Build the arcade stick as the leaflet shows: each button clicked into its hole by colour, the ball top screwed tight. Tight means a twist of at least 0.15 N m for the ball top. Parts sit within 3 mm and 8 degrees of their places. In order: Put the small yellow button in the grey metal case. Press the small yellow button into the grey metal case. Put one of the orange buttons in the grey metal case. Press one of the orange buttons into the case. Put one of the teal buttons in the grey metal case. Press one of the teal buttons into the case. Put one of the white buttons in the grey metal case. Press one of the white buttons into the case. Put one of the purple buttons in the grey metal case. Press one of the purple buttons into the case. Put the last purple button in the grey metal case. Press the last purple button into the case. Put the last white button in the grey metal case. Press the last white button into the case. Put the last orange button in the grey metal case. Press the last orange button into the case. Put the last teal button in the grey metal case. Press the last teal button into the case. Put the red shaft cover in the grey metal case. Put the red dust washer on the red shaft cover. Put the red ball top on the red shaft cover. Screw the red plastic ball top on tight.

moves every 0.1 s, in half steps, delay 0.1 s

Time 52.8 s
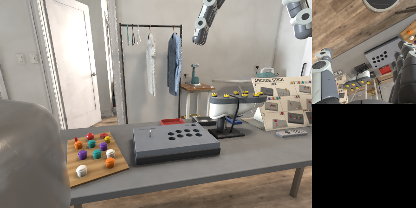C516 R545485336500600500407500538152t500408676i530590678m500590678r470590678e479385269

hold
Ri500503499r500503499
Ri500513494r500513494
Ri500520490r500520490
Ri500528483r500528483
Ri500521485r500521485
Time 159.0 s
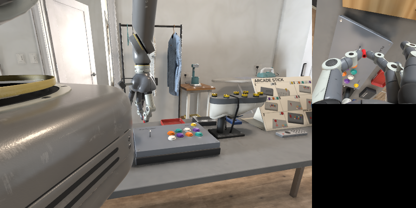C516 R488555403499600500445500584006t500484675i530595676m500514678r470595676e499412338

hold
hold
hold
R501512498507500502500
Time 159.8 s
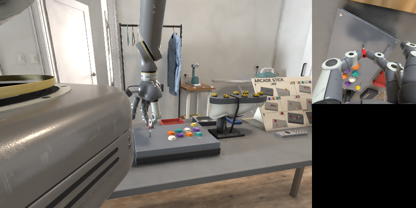C516 R492561402497600507446493584006t500484675i530595676m500514678r470595676e502413338

R500512500
R500510500
R500508500
hold
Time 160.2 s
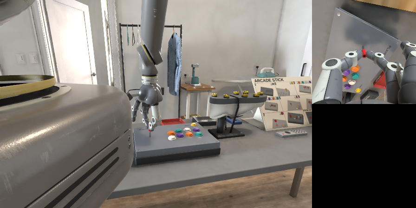C516 R492564402497600507446492584006t500484675i530595676m500514678r470595676e503415339

R500502500
hold
hold
R500514500
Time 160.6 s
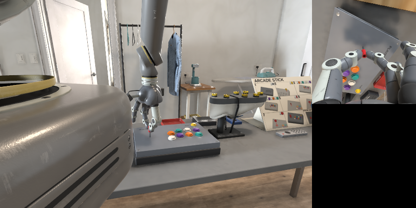C516 R492564402497600507446492584006t500484675i530595676m500514678r470595676e503415340

R500528500
R500530500
R500522500
R499512498
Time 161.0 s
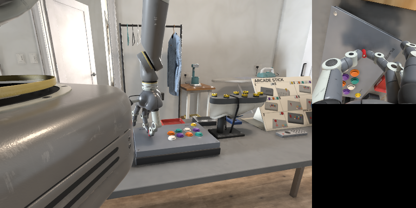C516 R492570402497600507446493584006t500484675i530595676m500514678r470595676e503418342

R500506500t500505498m500490496
Rt500502500m500497499
Rt500499500m500501500
Rt500498500m500502500
Rt500497500m500503500
Rt500496500m500504500
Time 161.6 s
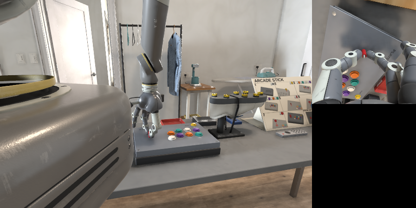C516 R492571402497600507446492584010t500483676i530595676m500516678r470595676e503419343

hold
Rt500497500i500512494r500512494
Ri500520489r500517491
Ri500520488m500501500r500521487
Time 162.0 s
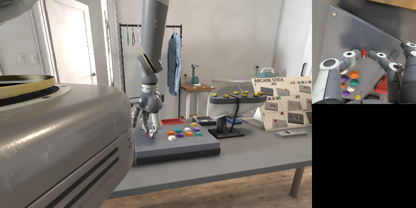C516 R492571402497600507446492584017t500479676i530597675m500519678r470598675e503419344

R500496500i500516489r500516488
R500482500498500499500i500511491r500511491
R500466500495500497500i500508494r500508493
R498452501491500496500r500508493
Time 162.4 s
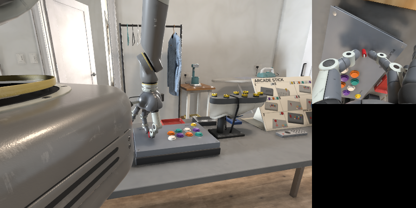C516 R492569402497600506446493584019t500478676i530620661m500520678r470618663e503418343

R498448501489500497500r500505496
R501466502493500498500i500501499r500503497
hold
R500500500
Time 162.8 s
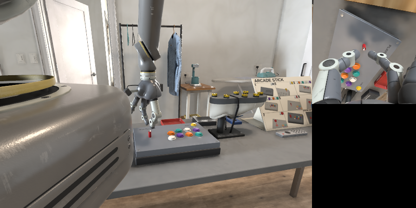C516 R492560402500600501446499584019t500478676i530624657m500520678r470624658e500414340

hold
Rt500499500
Rt500489504m500510503
Rt500467507m500533506
Rt500444504m500551504
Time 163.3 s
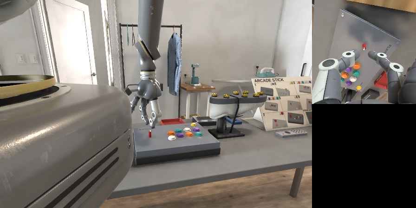C516 R492560402500600501446499584023t500476677i530625657m500522679r470625657e500414340

Rt500444498m500554498
Rt500456493m500541494
Rt500476493
Rm500509497
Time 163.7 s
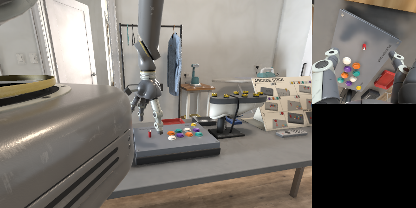C516 R492560402500600501446499584140t500419680i530625657m500581681r470625657e500414340

hold
R500498500t500502499m500497499
R498490501t500510499m500489499
R496480501t500511499m500489499
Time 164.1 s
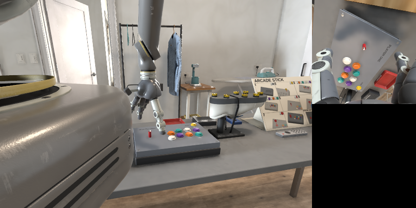C516 R492560402500600500446499584152t500410676i530625657m500589679r470625657e500414340

R492474502t500510499m500489499
R487474506498498499500t500508500m500488500e496492493
R478480510498494499500t500507500m500488500
R473486514500492500500t500506500m500487500
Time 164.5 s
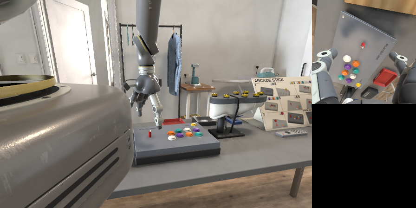C516 R490554403500600500446500584128t500422676i530625657m500573678r470625657e499412338

R469490515500488500500t500507500m500488500
R467494515500486500500t500507499m500488500
R466500518500484500500t500508499m500488500
R466502518500484500500t500509500m500488499
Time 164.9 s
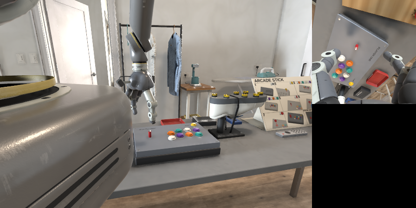C516 R483552406500600500439500579105t500430676i530625657m500558678r470625657e497412339

R467502515500484500500t500509500m500488494
R467504515500484500500t500510500m500488488
R467506515500486500500t500510500m500487484
R465506516501486502500t500510500m500494491
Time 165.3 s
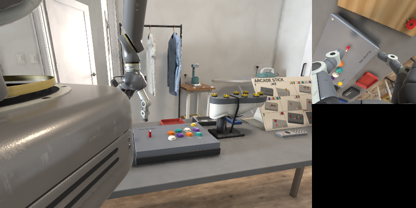C516 R476553410501600500429501571079t500440676i530625657m500542672r470625657e494414343

R465504516501484502500t500510499m500496494
R467506515500484500500t500512492m500498498
R467508515500484500500t500512487m500498498
R467508515502484499500t500512484
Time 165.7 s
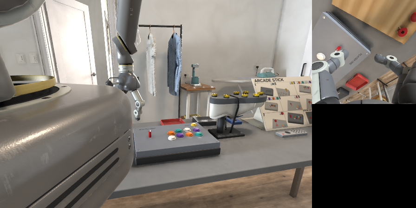C516 R468554413500600499421500562058t500452674i530625657m500534661r470625657e492416346

R467508515502486499500t500508493m500498499r500499501
R466510514500486500500t500501503i500496503m500495498r500496504
R467510515500484500500t500497503i500501500m500500501r500501500
R467508515500484500500t500500496i500501499m500501501r500501499
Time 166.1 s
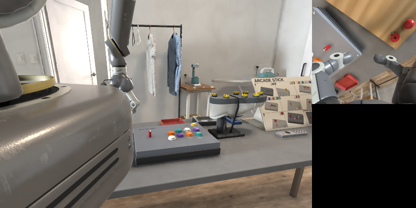C516 R462556416500600500416500554045t500464661i530624657m500532660r470624657e489420350

R469510515500484500500t500502495m500502501
R467510515500484500500t500501499i500499501m500498499r500499500
R467512515500486500500t500500499i500501500m500501500r500503497
R467512515502486501500t500501498
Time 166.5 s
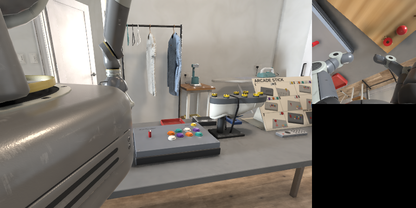C516 R455558420501600499410501543045t500464659i530624657m500532660r470623659e486423354

R469512515502484501500r500503497
R469512515500484500500r500505496
R467512515500484500500
R467514515500484500500
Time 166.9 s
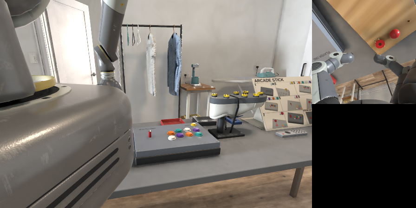C516 R446561423500600500405500530044t500465658i530625657m500532660r470621660e482427358

R468516513500484500500r500503497
R471516514500486500500
R470518512500486500500
R472522512502484499500
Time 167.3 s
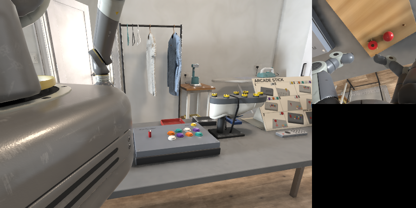C516 R439565427500600499402500519044t500465658i530625657m500532660r470623658e478433362

R476524511502486501500
R480524510501490502500
R486526508
R489528505e495524512
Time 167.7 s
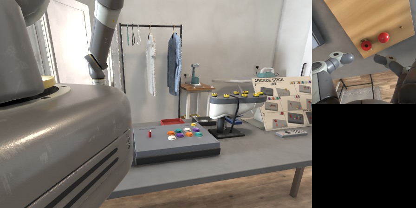C516 R434569429500600500400500509044t500465658i530625657m500532660r470623659e475438365

R492526502e497522511
R496522501e498516507
R498514501e499510504
hold
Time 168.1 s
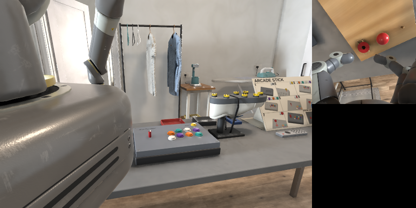C516 R432575430500600499400500508044t500465658i530625657m500532660r470623659e474443368

hold
hold
R502528499
R502554499
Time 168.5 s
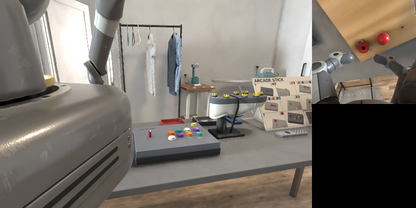C516 R432577430500600500400500508044t500465658i530625657m500532660r470623659e474443368

R502556499
R502540499502500499500
R502524499
R500512500
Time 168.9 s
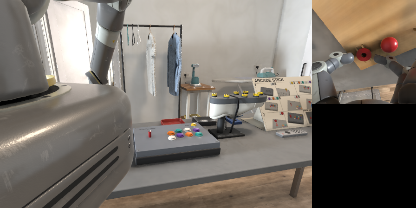C516 R432587430500600500400500508044t500465658i530625657m500532660r470623659e473450370

hold
hold
Rt500506500m500496500r500502498
Rm500495500
R500500500t500506500m500495500
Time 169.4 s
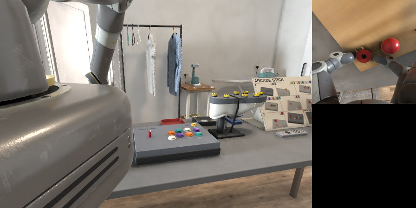C516 R432588430500600500400500508043t500466658i530625657m500532660r470622659e473451371

Rt500504500m500495500
Rt500503500m500495500
Rm500495500
Rt500503500m500495500
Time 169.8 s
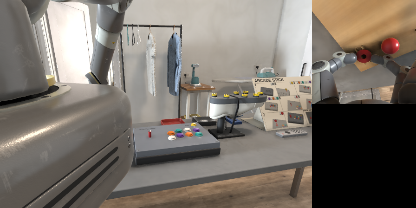C516 R432588430500600500400500508030t500472658i530625657m500525660r470621660e473451371

Rt500499500m500499500
Rt500500499i500497502m500497498r500502498
Rt500501498i500493506m500496497r500497502
R500500500i500493506m500496498r500494504
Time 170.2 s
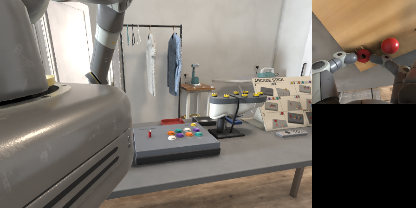C516 R432588430500600500400500508027t500472658i530624657m500523660r470621660e473451371

R500492500t500503499i500492506m500496499r500494504
R500484500i500492506r500498502
R500480500i500492506r500501500
R499482498i500492505r500502499
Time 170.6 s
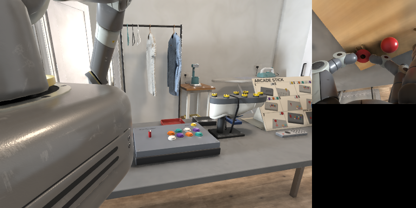C516 R432587430500600500400500508026t500472657i530615665m500522660r470610669e473450370

R499482498t500503499i500492505m500495499
R500478500i500493504
R500468500i500493504
R500462500
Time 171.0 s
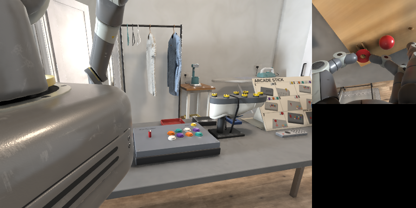C516 R432582430500600501400500508026t500473658i530605671m500522660r470611668e473447369

R500474500m500495498r500499501
hold
hold
hold
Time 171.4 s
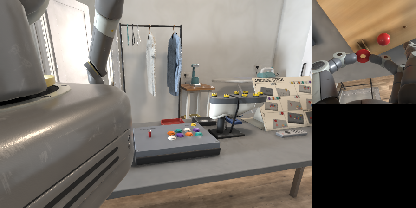C516 R432577430500600500400500508026t500472658i530601674m500522660r470611668e474443368

R518478491
R538460481500498500500
R560462471500496500500
R577478462498492501500
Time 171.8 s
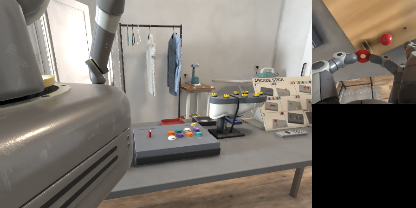C516 R435574429500600500400500508026t500472658i530601674m500522660r470609669e477439365

R588480459498490501500e566464463
R593474455498492501500e567460456
R597470454500492500500e562460454
R595474455500490500500
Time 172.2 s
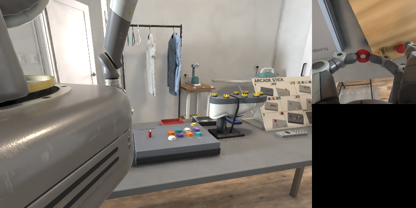C516 R455567419500600500400500501026t500472658i530601674m500522660r470609669e490430357

R596478457498490499500
R596482457498492499500
R590488458498492501500
R580498461498494501500
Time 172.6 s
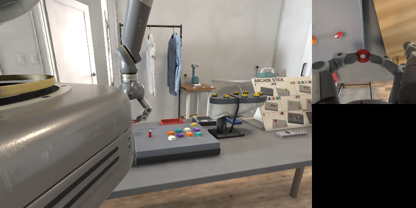C516 R476562409500600500400500494026t500472658i530601674m500522660r470609669e502422346

R564514470
R544526479
R522520490
hold
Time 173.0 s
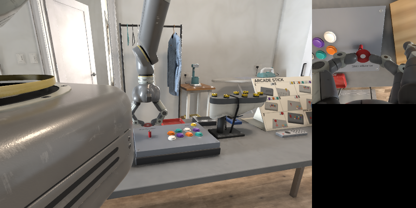C516 R490565403500600500400500491026t500472658i530600674m500522660r470609670e510421341

R500500500
hold
hold
hold
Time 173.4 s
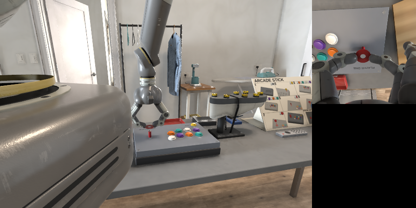C516 R491566402500600500400500491026t500472658i530600674m500522660r470609670e510422341

R499510498502498499500
R499522498
R500522500
R500514500
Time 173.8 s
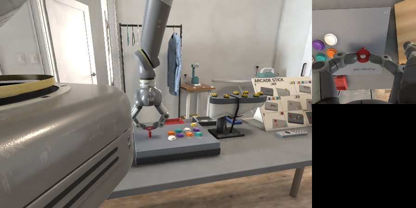C516 R491568402500600500400500490026t500472658i530600674m500522660r470609670e510423342

R500506500
hold
hold
R501502502
R501504502
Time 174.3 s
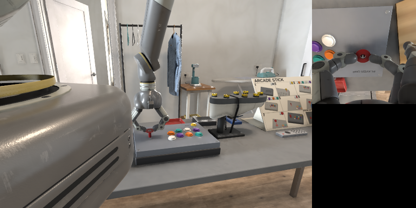C516 R491570402500600500400500490026t500472658i530600674m500522660r470609670e510424343

R501506502
R500506500
R500506500
R500506500
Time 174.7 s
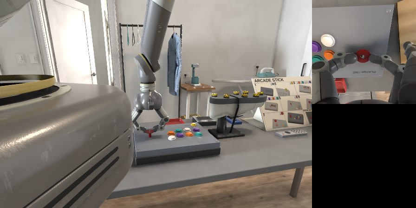C516 R491571403500600500400500490026t500472658i530600674m500522660r470609670e510425343

hold
hold
hold
R500510500
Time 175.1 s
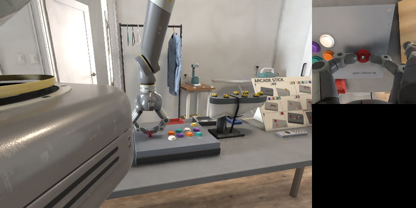C516 R491572403500600500400500490026t500472658i530600674m500522660r470609670e510425344

R500522500
R500524500
R500520500t500502500m500496498
Rt500501500m500499499
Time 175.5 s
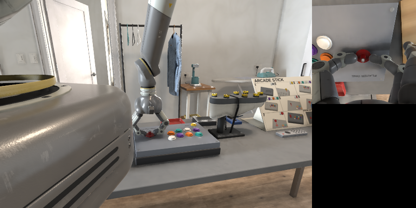C516 R491576403500600500400500490026t500472658i530600674m500522660r470609670e510428346

R500504500t500499500m500501500r500501500
Rt500498499m500503500
Rt500496499m500504500
Rt500495500m500505500r500500501
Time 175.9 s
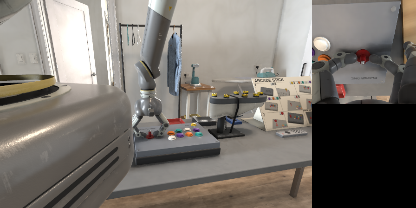C516 R491577403500600500400500490027t500472658i530600674m500522660r470609670e510429346

Ri500512493m500509500r500508495
Ri500516490m500509500r500510492
Ri500516489m500508500r500512491
Ri500513490
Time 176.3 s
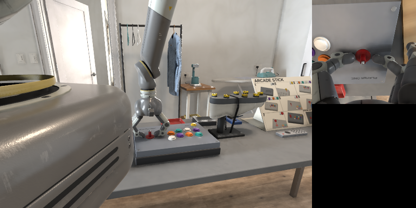C516 R491577403500600500400500490039t500468657i530610668m500530660r470613667e510429346

R500496500i500509493r500509492
R500476500i500506495r500505496
R500452500m500498500r500505496e506474476
R499432498m500497500r500505496
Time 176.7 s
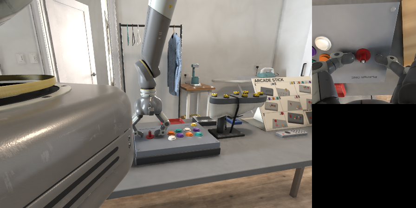C516 R491576403500600500400500490044t500467658i530623659m500534660r470620661e510427345

R502428499i500501499m500496500
R500454500
hold
hold
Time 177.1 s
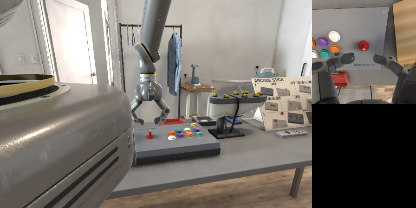C516 R492562402500600501400500490041t500467658i530624657m500531660r470625657e510419338

hold
Rt500500501m500501501
Rt500494507m500507507
Rt500477517m500526517
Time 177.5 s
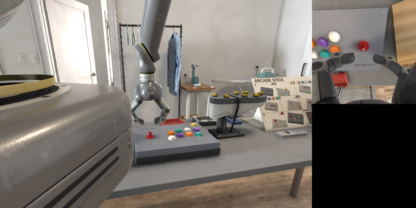C516 R491562402500600500400500490041t500467658i530624657m500531660r470625657e510420339

Rt500458519m500546518
Rt500450511m500549510
Rt500467504
Rt500481498m500515498
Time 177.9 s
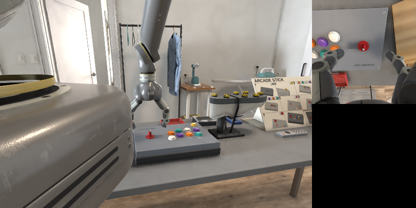C516 R491562402500600500400500490124t500429679i530624657m500576680r470625657e510420339

Rt500491498
hold
R498498501t500501499m500496500
R494490502t500511499m500488500
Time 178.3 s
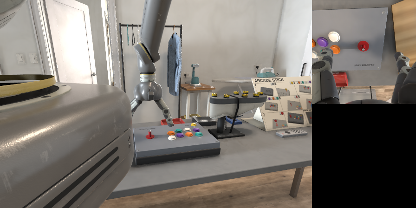C516 R491562402500600500400500490152t500408676i530624657m500590678r470625657e510420339

R490484503498502501500m500488500
R485484504t500510499m500489499
R477490508500500500500t500508500m500489500
R474494509t500507500m500489500
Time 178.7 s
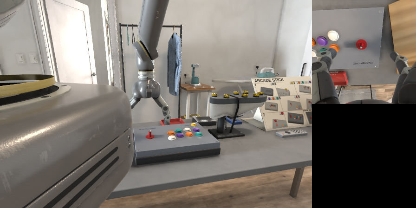C516 R489559403500600500400500491134t500420676i530624657m500576678r470625657e509418338

R471496508t500507500m500488500
R469500509t500507500m500489500
R465502510t500507500m500488500
R463504510t500508500m500488500
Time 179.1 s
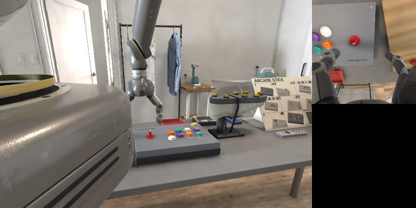C516 R483558405500600500400500491111t500428676i530624657m500562678r470625657e506418341

R463504510t500509500m500488500
R463506510t500509500m500488500
R461506511t500509500m500488500
R460508511t500509500m500488500
